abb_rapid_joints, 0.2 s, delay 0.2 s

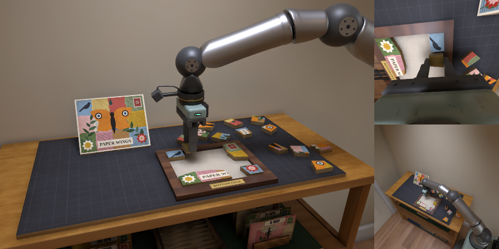R joints 17 56 3 54 -2 70 -15, 700 -185 60, -1 0 -100, 1 -100 0, 35. Torso joints 471. Base. Camera 942 545 449, -28 -87 -40, -95 30 1
MoveAbsJ [16.9,56.0,2.6,54.4,-2.3,70.0,-15.0], vmax, fine, tool0;
g_MoveTo 34.6;
Set_torso [471.0];
Set_base [0.0,0.0,0.0];

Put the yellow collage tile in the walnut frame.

MoveAbsJ [17.0,55.8,2.7,55.1,-2.2,69.4,-15.0], vmax, fine, tool0;
g_MoveTo 31.6;
